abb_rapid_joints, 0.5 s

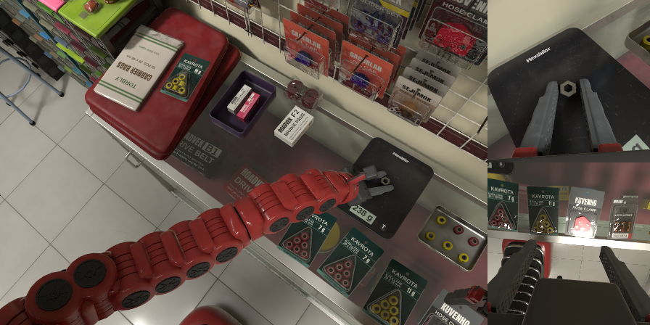R joints 68 37 -30 5 21 -40 1, 621 -350 254, 0 0 -100, 0 -100 0, 80. L joints 6 21 -16 5 -2 -11 165, 822 -119 32, 66 -42 -62, -53 -85 0, 27. Torso joints 747. Camera 454 -118 940, 21 31 -92, 61 -78 -13
T_ROB_R: MoveAbsJ [68.0,37.2,-29.8,4.8,21.2,-39.6,0.5], vmax, fine, tool0;
T_ROB_R: g_MoveTo 80.0;
T_ROB_L: MoveAbsJ [6.5,20.9,-15.9,4.6,-1.8,-11.4,164.7], vmax, fine, tool0;
T_ROB_L: g_MoveTo 26.8;
Set_torso [747.5];

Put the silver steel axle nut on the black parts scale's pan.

T_ROB_R: MoveAbsJ [67.9,37.2,-29.8,4.8,21.2,-39.6,0.5], vmax, fine, tool0;
T_ROB_L: MoveAbsJ [6.5,20.8,-15.9,4.9,-2.2,-11.7,164.8], vmax, fine, tool0;
T_ROB_L: g_MoveTo 46.9;
